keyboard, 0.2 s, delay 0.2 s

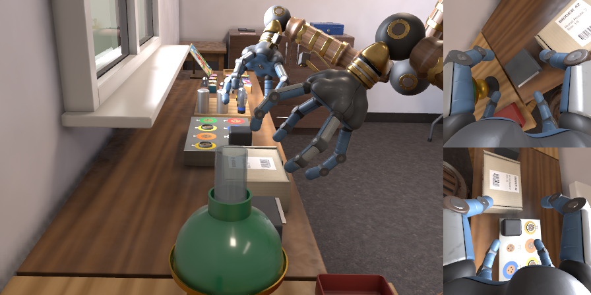R 83 301 1140, -31 72 -62, -81 15 57, 135, tips 0 -78 179, 77 0 179, 0 76 179, -77 0 179. L 130 295 751, -66 75 -2, -3 0 100, 129, tips 0 74 179, 75 0 179, 0 -74 179, -75 0 179. Base. Camera 494, 1 37 93, 100 -2 0

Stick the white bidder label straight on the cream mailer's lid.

esc
